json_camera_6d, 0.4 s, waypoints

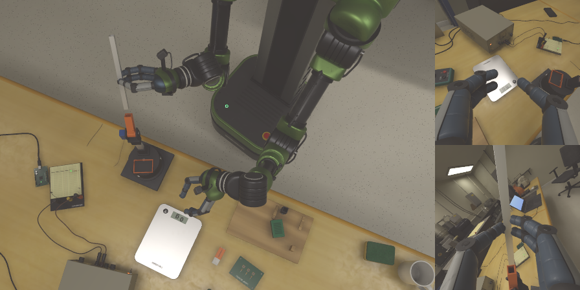R -257 -180 1034, -100 -2 5, 5 -62 78, 6, tips 0 -12 144, 12 11 146, -12 12 146. L -89 170 1119, -68 51 52, -44 -86 27, 32, tips 0 25 145, 12 -24 147, -12 -24 147. Base. Camera 2130, 0 -28 -96
{"right": {"position": [-0.257, -0.180, 1.034], "rotation": [-0.018, -0.782, -0.623, 0.052, -0.623, 0.780], "gripper": 0.006, "thumb": [0.000, -0.012, 0.144], "index": [0.012, 0.011, 0.146], "middle": [-0.012, 0.012, 0.146]}, "left": {"position": [-0.089, 0.170, 1.119], "rotation": [-0.588, 0.041, -0.808, -0.435, -0.857, 0.274], "gripper": 0.032, "thumb": [0.000, 0.025, 0.145], "index": [0.012, -0.024, 0.147], "middle": [-0.012, -0.024, 0.147]}, "base": [0.000, 0.000, 0.000]}

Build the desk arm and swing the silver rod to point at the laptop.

{"right": {"position": [-0.254, -0.168, 1.040], "rotation": [-0.013, -0.781, -0.624, 0.046, -0.624, 0.780], "gripper": 0.000, "thumb": [0.000, 0.014, 0.129], "index": [0.012, -0.014, 0.132], "middle": [-0.012, -0.013, 0.133]}, "left": {"position": [-0.090, 0.170, 1.119], "rotation": [-0.589, 0.040, -0.807, -0.435, -0.857, 0.276], "gripper": 0.032, "thumb": [0.000, 0.025, 0.145], "index": [0.012, -0.024, 0.147], "middle": [-0.012, -0.024, 0.147]}, "base": [0.000, 0.000, -0.001]}
